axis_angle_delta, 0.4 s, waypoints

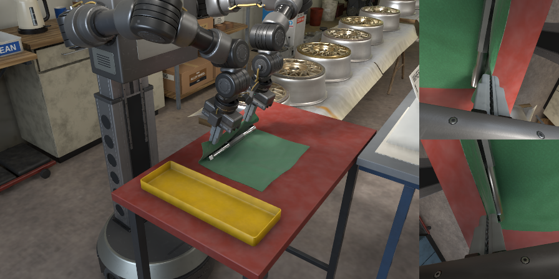R 439 -89 68, -31 -1 -95, 95 3 -31, 2. L 428 94 71, -30 -1 -95, -95 -2 30, 2. Base. Camera 1097 -855 642, -58 65 -50, 75 66 -1

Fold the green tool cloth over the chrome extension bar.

right position: 4.9 0.2 -2.8; rotation: -0.03 1.00 0.00 13.6; gripper: 0.0
left position: 5.0 0.2 -2.6; rotation: -0.03 1.00 0.00 13.5; gripper: 0.0
